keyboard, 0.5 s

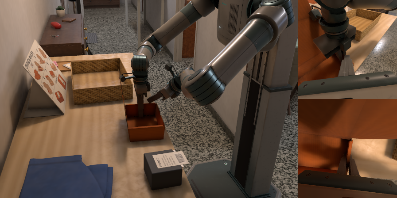R -39 772 1368, 0 100 1, -15 -1 99, 9. L 11 698 1368, -61 65 46, 52 -11 85, 0. Base. Camera 788, 0 45 89, 100 0 0

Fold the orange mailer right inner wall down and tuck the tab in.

R> d1 f4 w1 x2 L> a1 f15
